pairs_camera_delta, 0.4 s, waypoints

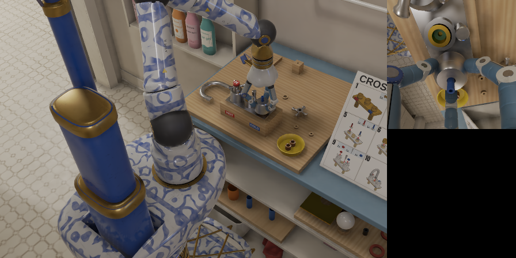R 215 -84 1393, 11 71 70, 99 -11 -4, 39, tips 0 -27 146, 23 13 146, -25 14 146. Base. Camera 1799, -10 -71 -70

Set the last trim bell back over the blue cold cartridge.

position x=+1 y=+4 z=+3 rotation rx=+0.0 ry=+0.0 rz=-0.1 grip=-15 thumb thumb_x=+0 thumb_y=+10 thumb_z=-3 index index_x=-12 index_y=-6 index_z=-4 middle middle_x=+11 middle_y=-8 middle_z=-5 | base forward=+0 left=+0 turn_left=+0.0
